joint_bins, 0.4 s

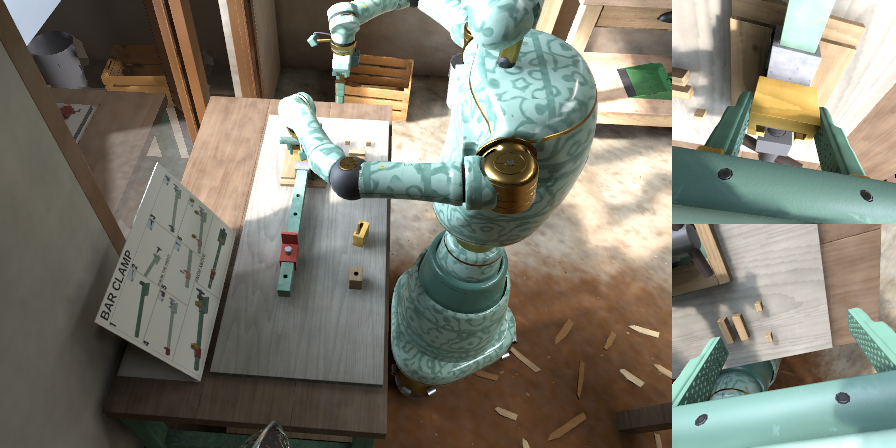R joints 86 64 -78 117 -131 116 15, 418 -297 199, 0 0 -100, -1 -100 0, 110. L joints 85 -2 -91 62 -114 80 -50, 514 -109 114, 1 -31 -95, 100 0 1, 54. Torso joints 355. Base. Camera 339 975 1171, 5 -62 -79, -100 -8 0

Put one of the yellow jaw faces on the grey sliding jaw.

128 128 128 128 128 128 128 254 127 127 128 126 128 127 127 101 128 128 128 128
